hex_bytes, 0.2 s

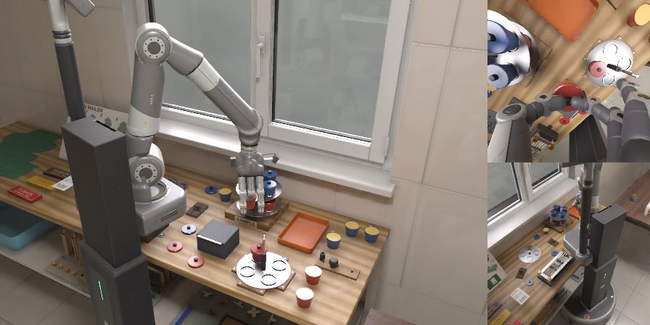R 16 876 1375, 0 100 1, 10 1 -100, 7, tips 0 -17 157, 30 95 177, 0 13 160, -30 95 176. Base. Camera 1098, 0 48 88, 100 0 0

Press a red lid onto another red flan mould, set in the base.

9359FB7C380A809808FFF800800800800800800800800800800800800800800800
